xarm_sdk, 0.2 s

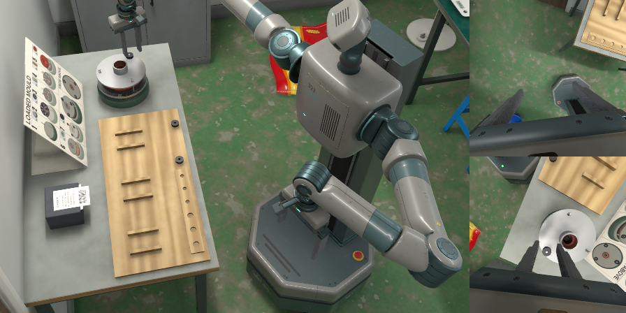R 394 -738 172, 0 0 -100, 100 -9 0, 46. L 470 282 294, 0 0 -100, 0 -100 0, 128. Base. Camera 1098 757 1608, -39 -47 -79, -80 60 3
right.set_servo_cartesian([394.3, -738.3, 171.7, 180.0, 0.0, 84.7])
right.set_gripper_position(304)
left.set_servo_cartesian([469.7, 281.7, 293.6, -179.8, 0.1, 0.0])
left.set_gripper_position(850)
base.move(0.0, 0.0, 0.0)

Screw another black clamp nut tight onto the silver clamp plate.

right.set_servo_cartesian([394.1, -668.6, 175.9, 180.0, 0.0, 107.4])
left.set_servo_cartesian([469.7, 281.7, 293.7, -179.9, 0.1, 0.0])
